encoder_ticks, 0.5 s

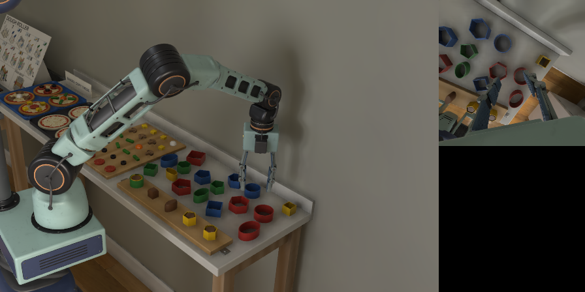R joints 40 41 42 88 -30 62 -44, 564 -110 98, 0 1 -100, 80 -60 0, 61. Torso joints 367. Base. Camera -331 -1152 968, 52 71 -48, 82 -57 5
2499,2519,2524,3049,1712,2757,1548,61,367,0,0,2048

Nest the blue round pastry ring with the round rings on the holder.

2386,2609,2529,2962,1659,2767,1567,61,367,0,0,2048
